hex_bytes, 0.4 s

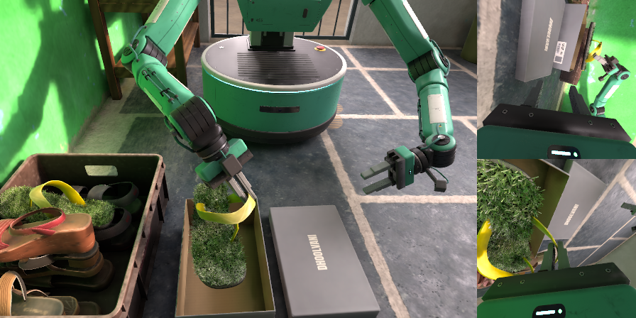R 32 487 491, 55 81 -22, 73 -34 60, 7. L 360 558 624, -90 37 -22, -36 -93 -7, 52. Camera 709, 1 61 79, 100 -2 0

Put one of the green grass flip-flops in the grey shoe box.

9C16CAB01800800800FFF800800800800800800873
